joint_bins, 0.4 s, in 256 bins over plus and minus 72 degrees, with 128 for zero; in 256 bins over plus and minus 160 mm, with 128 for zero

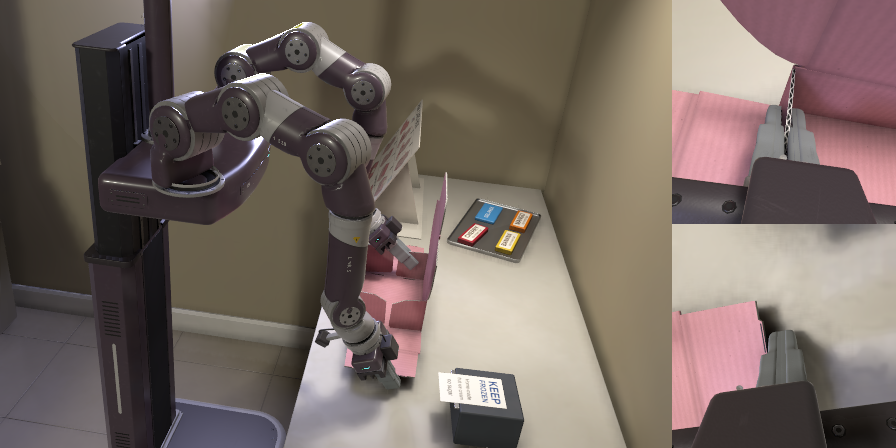R joints 23 65 26 89 -50 -30 31, 477 -271 821, 46 23 -86, -1 -97 -26, 0. L joints -7 62 40 91 2 -65 7, 496 138 850, 78 -7 -62, -2 -100 9, 7. Torso joints 829. Base. Camera 443 -1275 1667, -9 88 -46, 99 14 8

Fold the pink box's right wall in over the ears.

120 117 130 138 132 125 133 0 121 128 127 128 141 130 119 0 128 128 128 128
